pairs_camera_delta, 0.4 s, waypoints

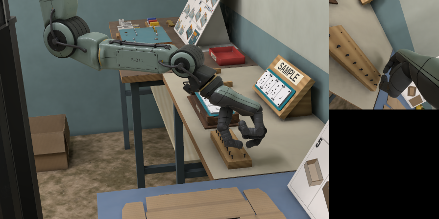R 199 99 1332, 11 99 -8, 99 -10 12, 0, tips 22 43 128, 24 70 130, 8 52 89, -14 48 80. Base. Camera 619, -4 -93 -36

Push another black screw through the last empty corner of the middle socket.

position x=+0 y=+3 z=-3 rotation rx=-0.4 ry=+0.1 rz=+0.0 thumb thumb_x=+0 thumb_y=+0 thumb_z=+0 index index_x=+0 index_y=+0 index_z=+1 middle middle_x=+0 middle_y=+0 middle_z=+0 ring ring_x=+0 ring_y=+0 ring_z=+0 | base forward=+0 left=+0 turn_left=+0.0
